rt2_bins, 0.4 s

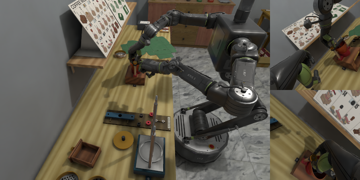R 582 54 185, -6 1 -100, 100 7 -6, 9, tips 11 30 123, 16 64 125, 7 45 63, -10 43 56, -22 42 51. L 511 213 218, 44 -24 -87, -76 41 -50, 12, tips 17 -27 106, 18 -66 108, 6 -44 74, -10 -40 66, -22 -39 60. Base. Camera 448 977 760, 11 -74 -66, -99 -14 0

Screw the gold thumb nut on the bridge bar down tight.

0 128 127 128 128 127 101 255 129 128 128 128 128 128 128 128 128 128 128 128 128 128 128 128 128 128 128 128 128 221 128 128 128 128 128 128 128 128 128 128 128 128 128 128 128 128 128 128
